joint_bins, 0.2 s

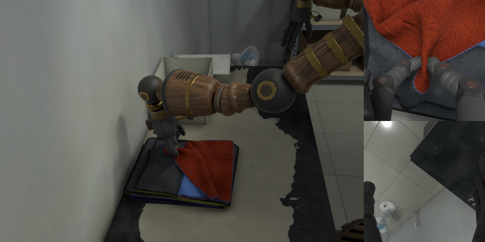R joints 48 0 47 0 -95 -90, 699 -237 889, 0 0 -100, 0 100 0, 126, tips 0 -75 145, 23 74 147, 0 74 147, -23 74 147. L joints 30 34 46 36 -92 -61, 527 544 807, -10 -17 -98, -79 61 -2, 1, tips 0 10 146, 23 -82 144, 0 -8 148, -23 -80 144. Torso joints 832. Camera -187 958 1511, 69 -43 -58, -58 -81 -8

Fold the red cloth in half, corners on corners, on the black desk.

128 128 127 128 128 128 255 128 128 128 128 128 128 128 128 128 128 128 128 128 128 128 128 128 128 0 128 128 128 128 128 128 128 128 128 128 130 128 128
